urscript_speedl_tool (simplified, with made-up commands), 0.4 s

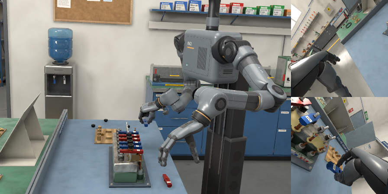R 30 565 1814, -7 90 42, -98 -15 14, 6, tips 16 31 123, 25 62 124, 6 44 63, -13 42 57. L 134 451 1046, 3 99 -17, 98 1 19, 96, tips 17 13 122, 29 -106 123, 6 -107 125, -18 -107 121. Base. Camera 719, 1 23 97, 100 -5 0

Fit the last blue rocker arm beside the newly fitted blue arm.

right: speedl(in_tool([0.034, 0.032, -0.052, -0.29, 0.10, -0.64]), a=5)
right: rq_move(255)
right: set_thumb([0.000, 0.000, 0.000])
right: set_index([0.000, 0.000, 0.000])
right: set_middle([0.000, 0.000, 0.000])
right: set_ring([0.000, 0.000, 0.000])
left: speedl(in_tool([0.000, 0.000, 0.000, 0.00, 0.00, 0.00]), a=5)
left: rq_move(0)
left: set_thumb([0.000, 0.000, 0.000])
left: set_index([0.000, 0.000, 0.000])
left: set_middle([0.000, 0.000, 0.000])
left: set_ring([0.000, 0.000, 0.000])
set_base([0.000, 0.000, 0.000])
